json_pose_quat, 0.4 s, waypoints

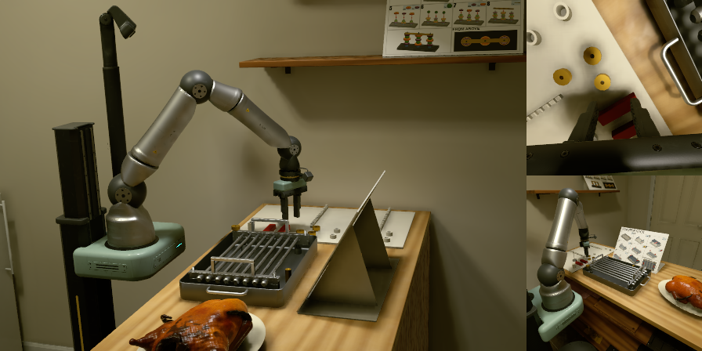R 476 268 74, -1 0 -100, -47 -88 1, 42. Base. Camera 1052 -1712 690, -31 92 -23, 95 31 -4
{"arm": {"position": [0.476, 0.268, 0.074], "rotation": [0.002, 0.970, -0.244, -0.002], "gripper": 0.042}, "base": [0.000, 0.000, 0.000]}

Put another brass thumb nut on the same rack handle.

{"arm": {"position": [0.503, 0.271, 0.070], "rotation": [0.000, 0.985, -0.173, 0.000]}}
